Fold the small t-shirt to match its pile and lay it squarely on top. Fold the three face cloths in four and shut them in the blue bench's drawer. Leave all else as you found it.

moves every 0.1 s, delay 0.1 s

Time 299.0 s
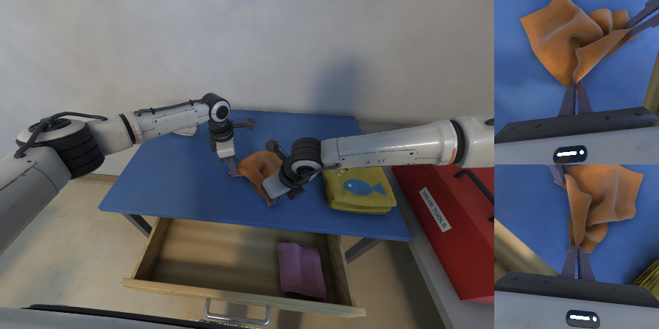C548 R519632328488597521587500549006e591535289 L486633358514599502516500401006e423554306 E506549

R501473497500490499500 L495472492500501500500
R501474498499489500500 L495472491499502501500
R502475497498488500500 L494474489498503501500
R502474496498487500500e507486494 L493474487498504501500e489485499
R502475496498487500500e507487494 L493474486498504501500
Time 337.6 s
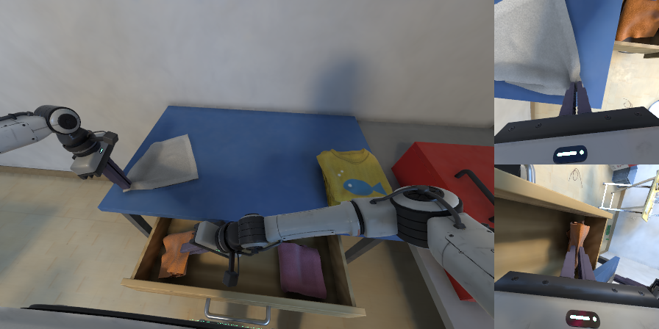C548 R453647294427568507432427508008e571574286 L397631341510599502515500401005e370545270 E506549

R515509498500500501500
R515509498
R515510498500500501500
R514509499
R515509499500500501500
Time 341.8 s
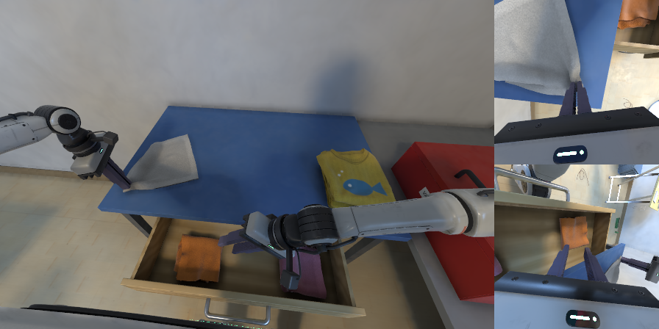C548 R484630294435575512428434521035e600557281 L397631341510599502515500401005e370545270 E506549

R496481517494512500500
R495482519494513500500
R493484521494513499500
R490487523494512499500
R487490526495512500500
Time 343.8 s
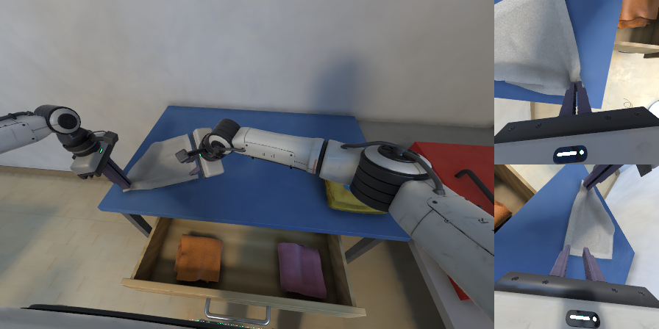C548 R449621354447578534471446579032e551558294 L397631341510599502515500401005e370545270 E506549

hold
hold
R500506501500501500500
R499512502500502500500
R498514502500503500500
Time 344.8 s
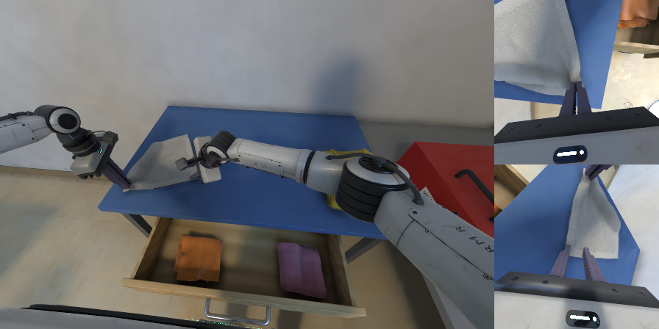C548 R448630355448578536474446580031e545562292 L397631341510599502515500401005e370545270 E506549

hold
R504504497497501498500 L504501499
R509504495494503497500 L509500497500501500500
R513505493492503497500 L512500495500502500500
R515505492491503497500 L512500495500502500500
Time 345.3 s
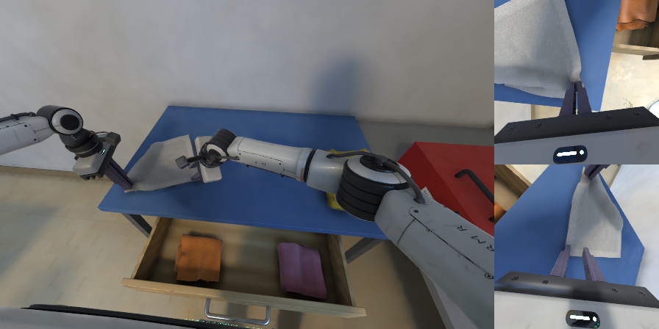C548 R450630354451580533475450583031e545561292 L400631340510599502514500401005e370545270 E506549

R517505491490504496500 L514500495500503500500
R517505491490504496500 L515500494
R518505490489504496500 L516500494499502500500
R519505490488505496500 L516500494499503500500
R519505490488505496500 L517500494500503500500e501498502
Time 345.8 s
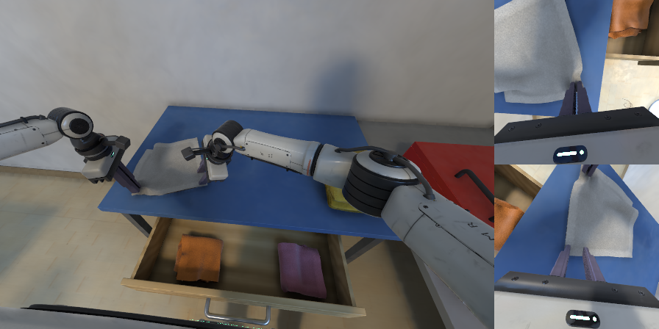C548 R458631349457588521479468592031e548560293 L407631337510599501510500400005e370545270 E506549

R519505490489504496500 L517501493500503500500e501498502
R519505489489504496500 L516500494500503500500e501498502
R518505490489504497500 L516500495
R517505490489504497500 L514500495500502499500
R516505491490503497500 L513501494500503499500
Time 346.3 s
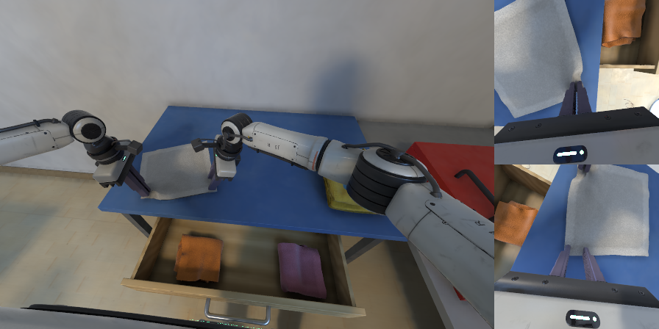C548 R467633344463593506485488598032e550559293 L416631334510600501505500400005e371545272 E506549

R514504491492503498500 L512500495500502500500
R512504493493502498500 L511500496
R508503495495501499500 L506500498499501500500
hold
hold
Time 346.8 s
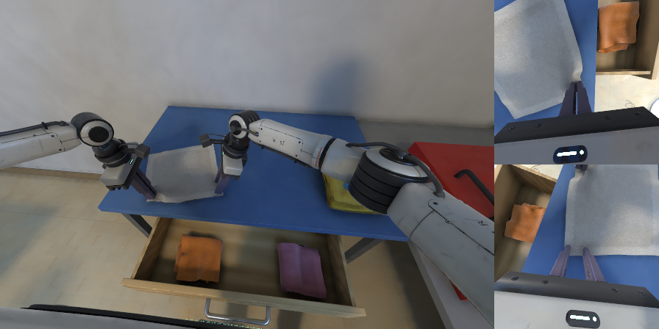C548 R473633341465594496489500599032e551559293 L421631332510599500502500400005e371545273 E506549

R502503499
R502503499500500499496
R502503500
R502503501499500499492
R501503502
R501503503500500499490
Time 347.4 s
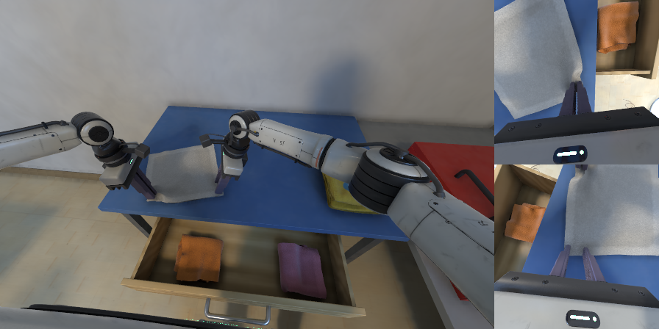C548 R473634341466594496489500599031e550559293 L421631332510599500502500400005e372545273 E506549

R501503502
R501503502500500500495
R501503503
R501503503500500500497
R501503503
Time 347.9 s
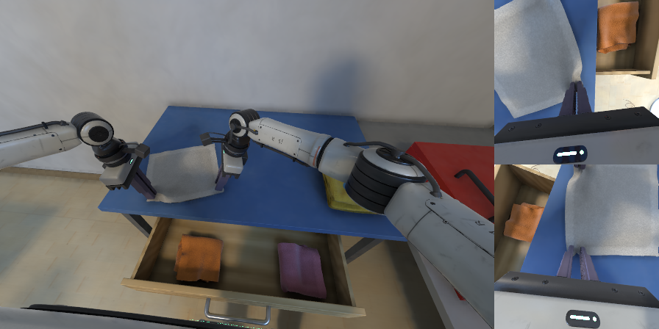C548 R473634343466594496489500599016e549559293 L421631332510599500502500400005e372545273 E506549

R500503502500500499493
R500503503500500499493
R500503503
R501503503
R501503502
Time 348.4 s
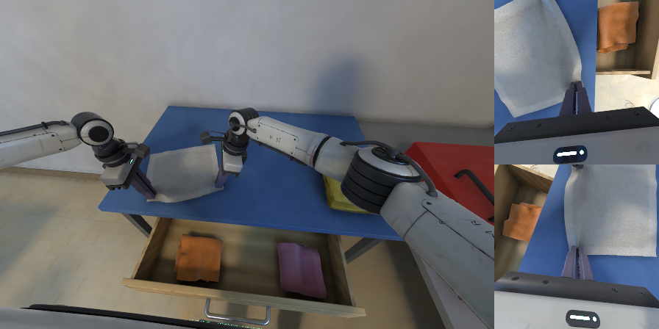C548 R473633344466594496489500599005e547558293 L421631332510599500502500400005e372545273 E506549

hold
R501503501
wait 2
R505492496500501499500 L505492498500499500500
R509481491500502498500 L510484496500497500500
R512474488501503498500 L512480495500496500500
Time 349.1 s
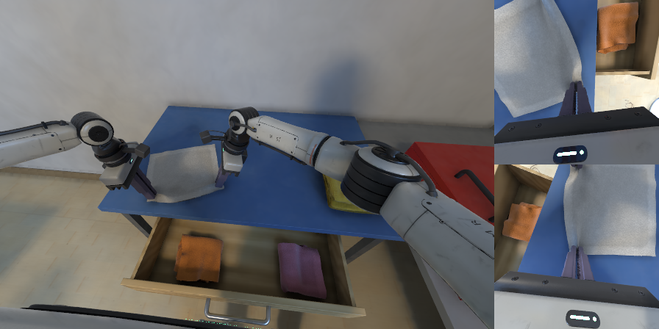C548 R473632343466594496490501599005e549558293 L422630331510599500503500400005e372545273 E506549

R513474487500503497500 L513480495500497500500
R514476487 L514481494
R516479485499502498500 L516482492499501500500
R518480485499502498500 L517481492499502500500
R519481484499502498500 L518480492499503501500
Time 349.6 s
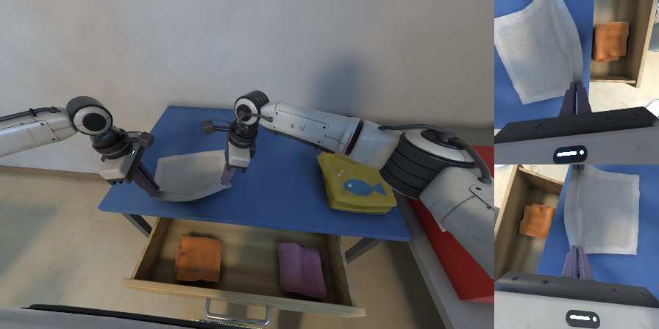C548 R481619336470595498494500600004e563551295 L429620328510599500506500400005e372543273 E506549

R519481484498502498500 L518481491499503501500
R519481484498502498500 L519482491499502500500
R519481485499502498500 L519482491499502500500e506493509
R519481485499502498500 L518481491499503500500e507491510
R519481485499502498500 L518481491499503500500
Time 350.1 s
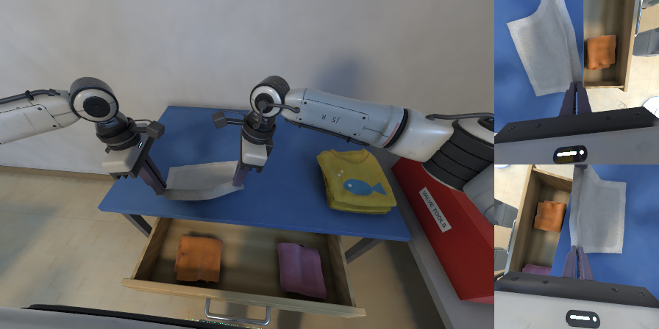C548 R491609328474596498499502600004e575546294 L439609323509600499502498400005e374540277 E506549

R519482484498502498500 L518481491499502500500
R519481484498502498500 L519481491499502500500
R518482484499502498500 L518482491499502501500
R518482483498502498500 L518483490498502501500
R518483483498502498500 L518483489498502500500
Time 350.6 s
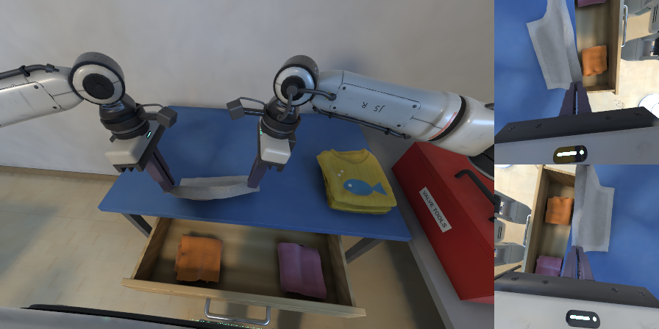C548 R501598319477597498503503600004e586540291 L449599318508600497497497400005e379536283 E506549

R518483482498502498500 L518483488498502500500
R518483482497502498500 L519483488498502500500
R518483482 L519482488498502501500
R518483482497501499500 L518483488498502501500
R518483482498502499500 L518483488498502500500
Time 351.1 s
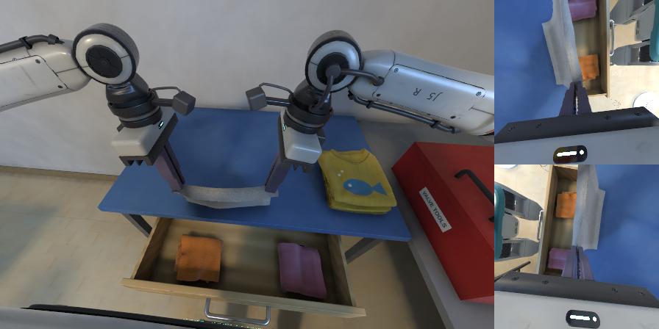C548 R511589310479598495506506600004e595536287 L459589312507600493494494400005e385533290 E506549

R518483482498502498500 L518483488498502500500
R518483482497501498500 L519483487498502501500e516487511
R517485483497501499500 L518484488498502501500
R510491490498501499500 L511491493498501500500
R503496497 L503497498
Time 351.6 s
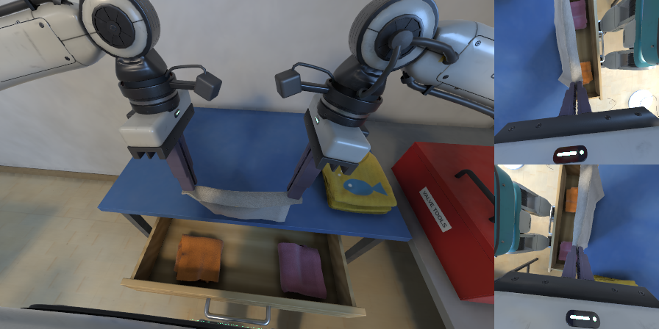C548 R521580300481598492509510599004e603532282 L469580305505599490490490401005e394527296 E506549

hold
hold
hold
hold
hold
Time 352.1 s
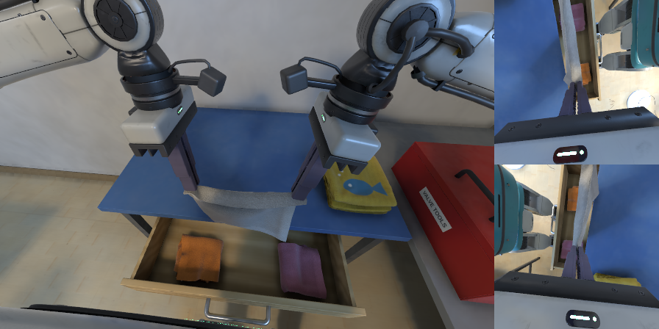C548 R522579299482598491510511599004e603531282 L470579305506599489490489401005e394527296 E506549

hold
hold
hold
hold
hold
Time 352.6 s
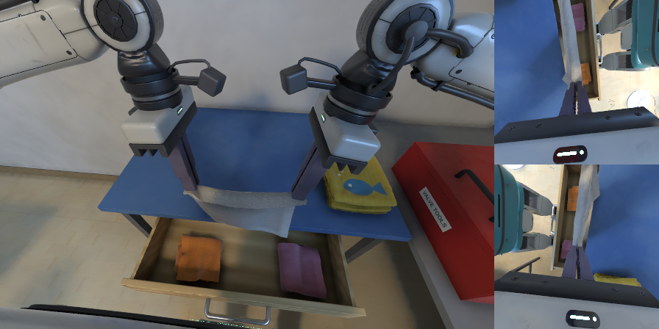C548 R522579299482598491510511599004e603531282 L470579305506599489490489401005e394527296 E506549

hold
hold
hold
hold
hold
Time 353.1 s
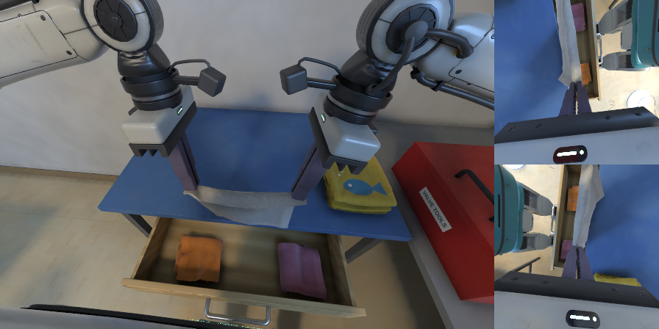C548 R522579299482598491510511599004e603531282 L470579305506599489490489401005e394527296 E506549

hold
hold
hold
hold
hold
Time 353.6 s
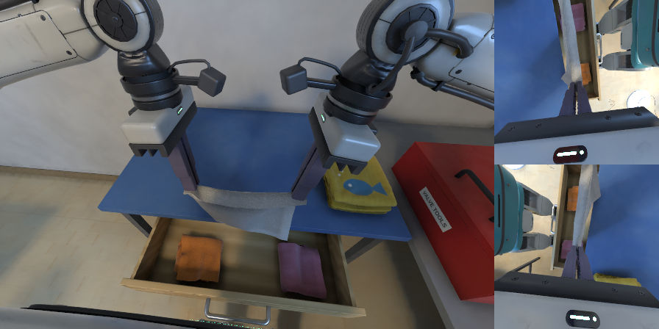C548 R522579299482598491510511599004e603531282 L470579305506599489490489401005e394527296 E506549

hold
hold
hold
hold
hold
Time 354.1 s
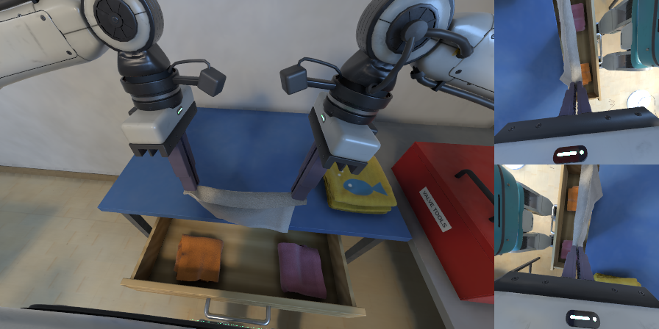C548 R522579299482598491510511599004e603531282 L470579305506599489490489401005e394527296 E506549

hold
hold
hold
hold
hold
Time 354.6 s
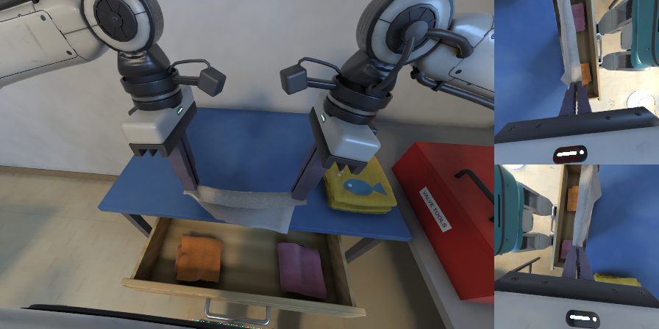C548 R522579299482598491510511599004e603531282 L470579305506599489490489401005e394527296 E506549

hold
hold
hold
hold
hold
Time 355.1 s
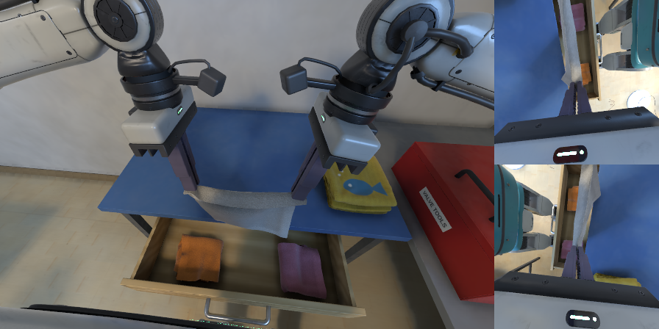C548 R522579299482598491510511599004e603531282 L470579305506599489490489401005e394527296 E506549

hold
hold
hold
hold
hold
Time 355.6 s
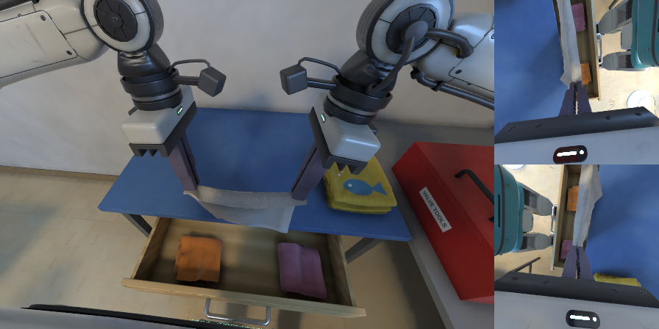C548 R522579299482598491510511599004e603531282 L470579305506599489490489401005e394527296 E506549

hold
hold
hold
hold
hold
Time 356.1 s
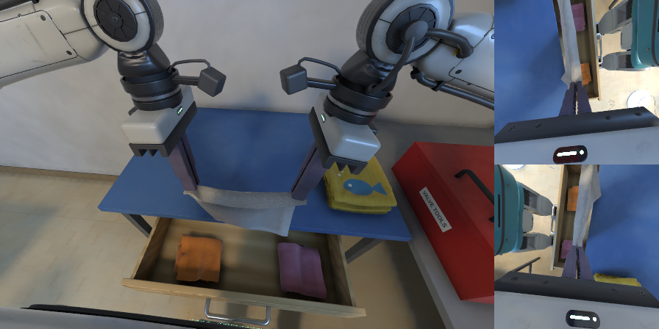C548 R522579299482598491510511599004e603531282 L470579305506599489490489401005e394527296 E506549

hold
hold
hold
hold
hold
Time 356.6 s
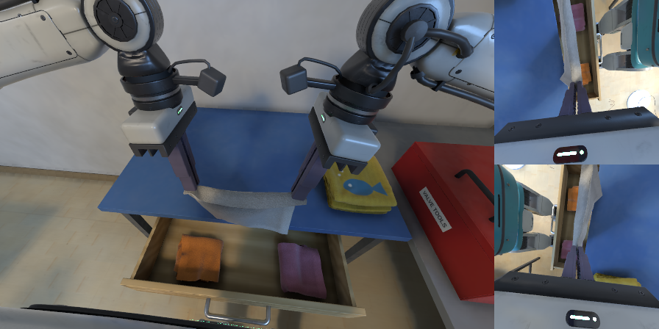C548 R522579299482598491510511599004e603531282 L470579305506599489490489401005e394527296 E506549

hold
hold
hold
hold
hold
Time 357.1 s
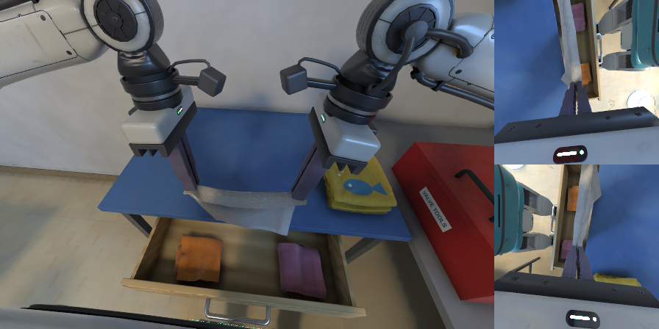C548 R522579299482598491510511599004e603531282 L470579305506599489490489401005e394527296 E506549

R500503490 L499503490499500500500
R499506481498500500500 L498505481498500500500
R498508479497500501500 L497508479498500500500
R499510483 L498511483498500500500
R500516489498500500500 L499516489497500500500
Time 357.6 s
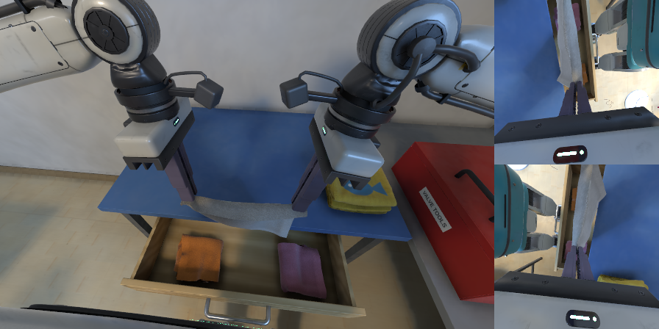C548 R521581293482598489510513599004e604532281 L469581299506599487490488401005e392528295 E506549

R500521495497500500500 L499520495497500501500
R500523502497500500500 L500524501497500501500
R501523507497500500500 L501523507498500500500
R501520512497500501500e500508500 L501520512497500500500
R501516516496500501500 L501516516496500500500e506506504
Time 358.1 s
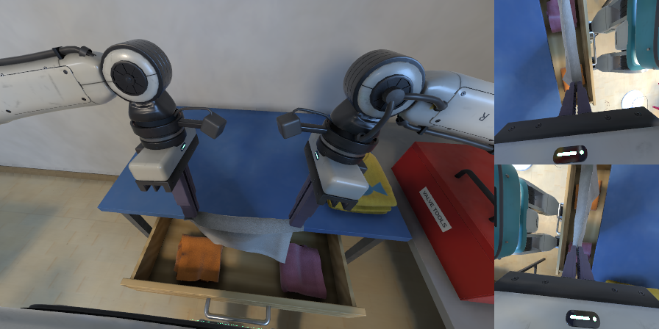C548 R521592291481597484510518598004e605539280 L469592297505598482490483402005e392534295 E506549

R502512520496500500500 L502512520496500500500
R502510522496500500500 L502510522496500501500
R503509523496500501500 L502509523496500501500
R503508523496500501500 L503508523496500500500
R502509522496500500500 L502509522496500500500
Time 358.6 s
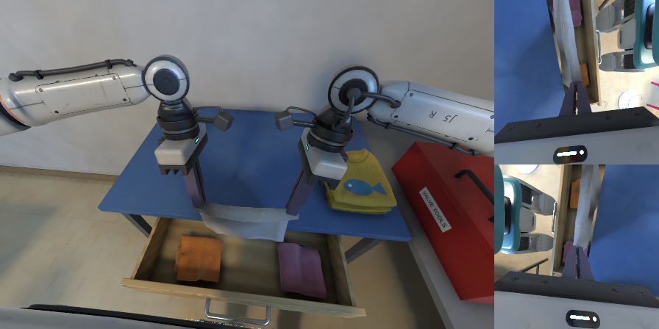C548 R522599302480595477510526596004e602542282 L470599308504596474490474404005e397537298 E506549

R502509522496500500500 L502509522496500500500
R502509523 L502509523
R502509523501501501500 L502509523
R502510522 L502510523502500500500
R503510523502500501500 L503509523
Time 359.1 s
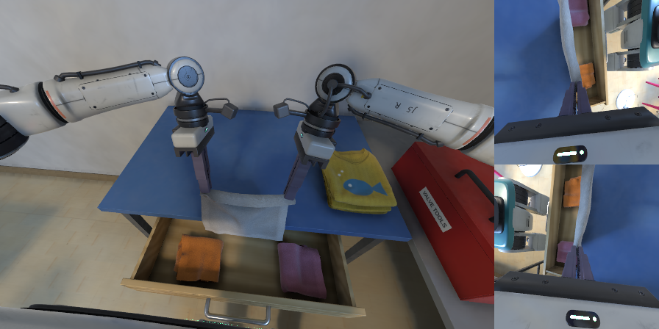C548 R523604314479594472510531595004e596544286 L471604320504595468490469406005e404540302 E506549

R503509523502500501500 L503509523502500499500
R502509523502501501500 L503509523502500499500e509500503
R502509524502501501500 L502510524502499499500e511501504
R502509524502500501500 L502510525502499499500e512501504
R503510526504500500500 L502510526504500499500
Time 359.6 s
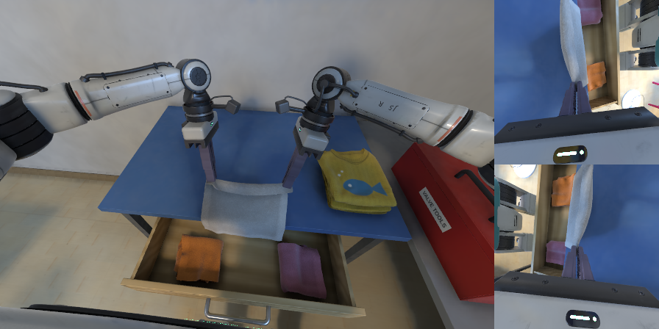C548 R525609327477594474510529595004e591546289 L473609333506595471490471405005e411542305 E506549

R503510528507500500500 L503510528507500500500
R503510530508500500500 L504511529508500500500
R503511531509501500500 L503510530509500499500
R503511530509501500500 L503510530509500499500
R503509528508500500500 L503509529508500499500
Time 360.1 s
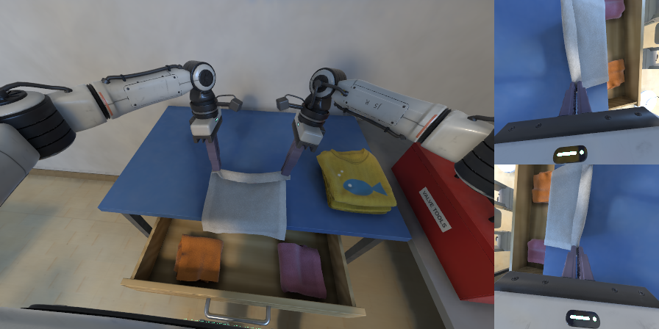C548 R526615342477596485510518598004e585547291 L474615348507598481490482402005e417543306 E506549

R503508527508500500500 L503508528508500499500
R503508526508500500500 L502508527508500499500
R503507526509500501500 L503507525508500499500
R502506525509500501500 L503507524509500499500
R502506524508500501500 L503506524509500500500
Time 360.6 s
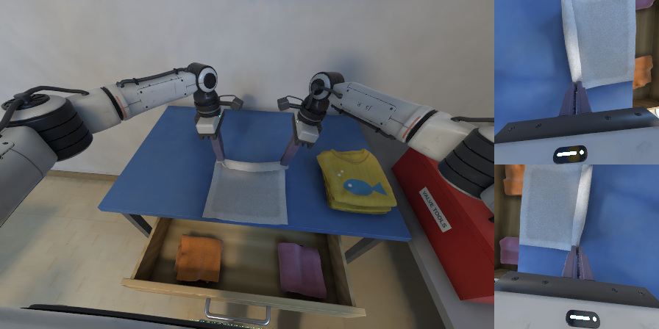C548 R528619357476597499510503599004e581549292 L476619362509600495490496401005e423545307 E506549

R502506522507500501500 L502506522508500500500e506500501
R502504514505501500500 L501503514e503498500
hold
R500499501501500500500 L500500501
R500499500
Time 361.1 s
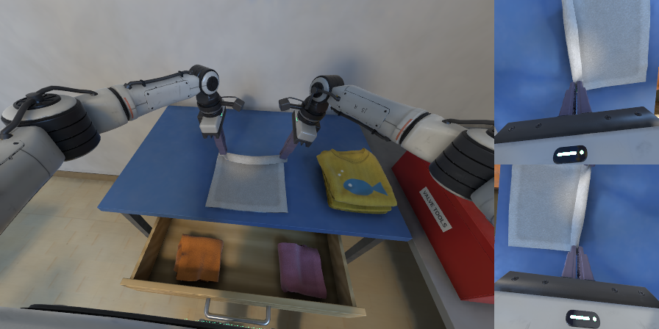C548 R529621366475596509510494599004e579550293 L476621371509599506490507401005e425545308 E506549

hold
hold
hold
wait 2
R499495494498500500500 L499494493498500500500
R498489487496500499500 L498488486497500501500
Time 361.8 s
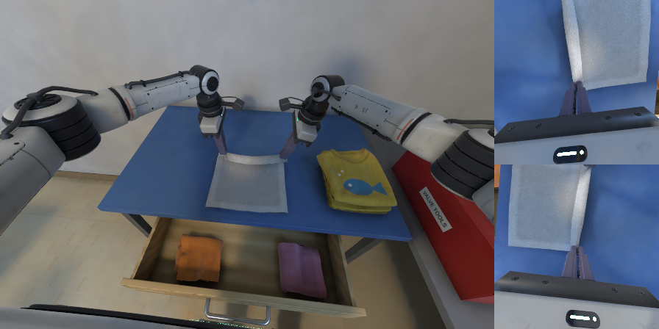C548 R529621366475596509510493599004e579550293 L476621371509599506490507401005e425545308 E506549

R498487484496500499500 L497485483496500502500
R499488483495500499500 L496487482495500502500
R499491481493500500500 L496490480493500502500
R497493479491500501500 L495492478491500502500
R497496477491500501500 L495495476491500502500
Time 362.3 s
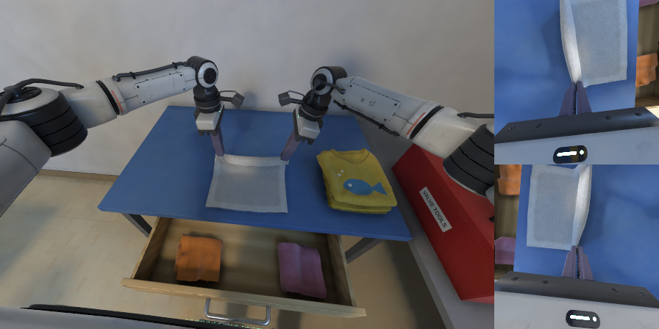C548 R528615357476597500510502599004e582547292 L475615362506600497490498401005e421542308 E506549

R497498477490500501500 L496497475491500502500
R498502476490500501500 L496501473490500502500e497499499
R498505475490500501500 L497505473489500501500
R498508475489500501500 L496508474489500501500
R498510477489500501500 L496511475489500501500
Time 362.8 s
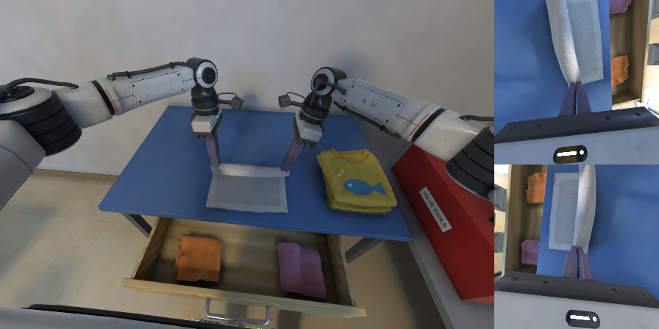C548 R527615345474595483510520598004e583548292 L472614348503598480490480403005e420542307 E506549

R497513479490500501500 L497514477490500501500
R498515480490500501500 L497516478490500501500
R498516481490500501500 L498518479491500501500
R498516482491500501500 L498518481492500501500
R498510489 L499512489495500501500
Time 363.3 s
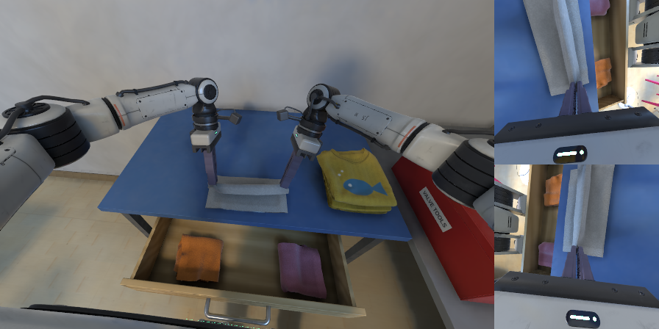C548 R525622333472590466510538592004e581554291 L471622336501592462490462408005e420549306 E506549

L499504496
R501500500500500500500
hold
hold
hold
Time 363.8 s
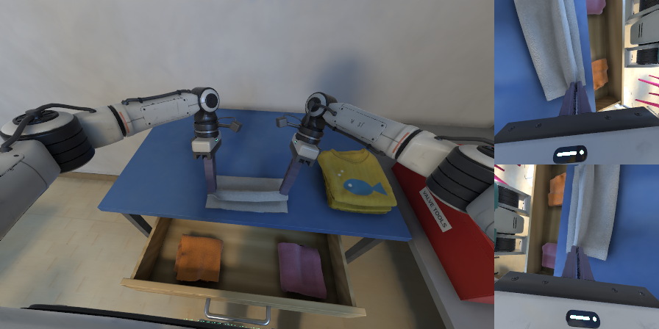C548 R525625330472588462509542590004e580555291 L470625333501591458491458410005e421551306 E506549

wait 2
R500502497499500500500 L500503497498500500500
R499505494498499499500 L500505494
R499507492497499499500 L500507492498500500500
R499507492498499499500 L499507492498500500500
R500509495500500498500 L499509494500500500500
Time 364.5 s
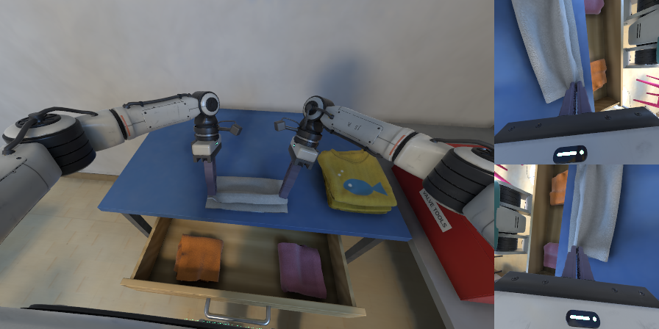C548 R525627328473587459509545589004e580556291 L470628330501590455491456411005e421552306 E506549

R500511498504499498500 L500509498504500500500
R500509500508499497500 L500508500508500500500e486496497
R501505501512499497500 L499506501512500500500
R501503502514499497500 L500504502514500500500
R500504501514500496500 L500503502514500499500
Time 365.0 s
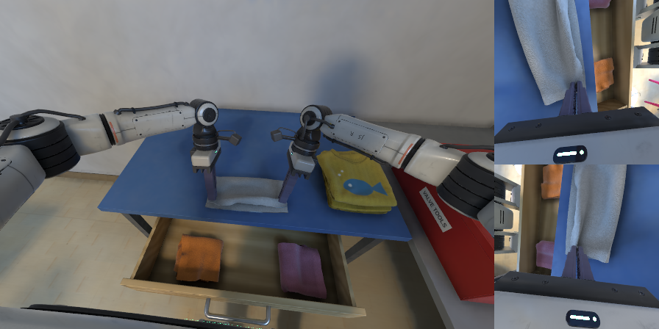C548 R525631327478593471509532594004e584557289 L470632330500595468491468406005e415552304 E506549

R500504501514500496500 L500503501515501499500
R500504500516500497500 L499503500516500499500
R500504500517500497500 L500503500517500498500
R501504499516500497506 L500503500516500498506
R500504498509500498500 L500502499509500499500
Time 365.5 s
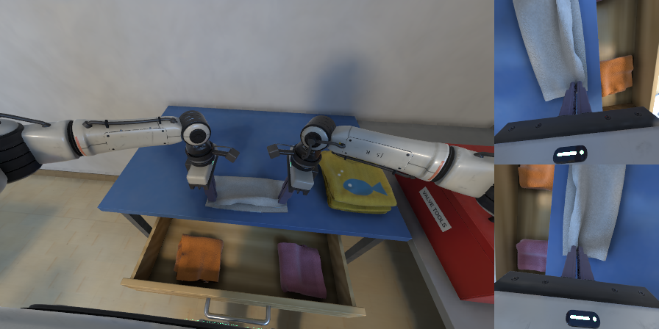C548 R525632328484599500511502599005e595555285 L470633330503600498490498401005e403550300 E506549

R501504497502500500511 L499502497502500500511
R501504496 L499503497
R501502496499500500506 L499502496499500500506
R501501496 L498502496
R501502496499500499506 L498502496499500500505
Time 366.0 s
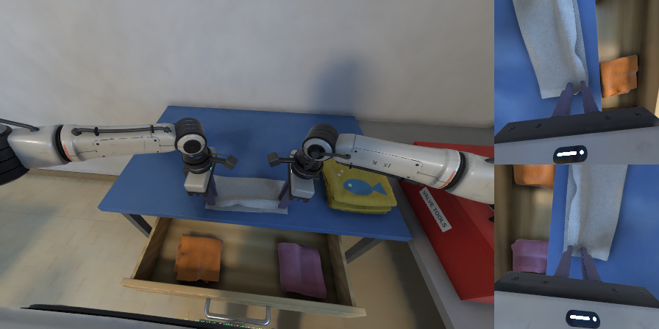C548 R525633326484599505511497599021e598555283 L470633329504600503490503401021e400550298 E506549

R501502496 L499501496
R500501496499499500506 L499501497499500500506
R501501497 L498501497
R501501497499500500500 L498501497499500501500
hold
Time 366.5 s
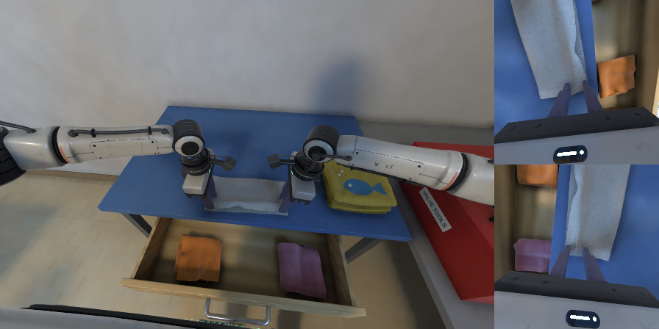C548 R525633324484599504510498599033e598555282 L469633327504600502490503401032e398550298 E506549

hold
hold
R499491500499498500503 L498490499499502500500e499491501
R497480500498495500507 L495479499498505500497
R494478502499491499500 L493476500498508500500
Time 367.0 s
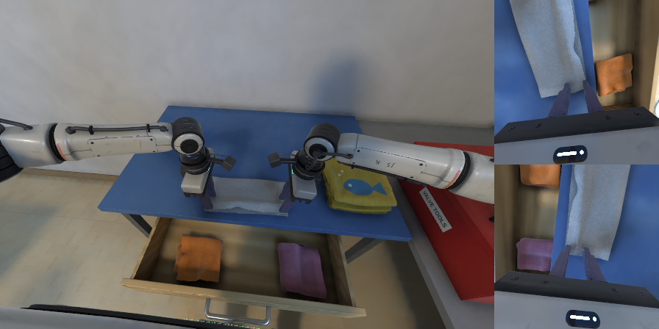C548 R525630324485599502508499600033e599554282 L468630326503600501488501401032e398549298 E506549

R493483503499486498510 L490480499499511500494
R492488503500484498500 L487484499500513500500
R491491503500484499503 L486487499500514500500
R491492504500484498500 L485487498500514500497
R491492504501484498504 L485488498500513500494
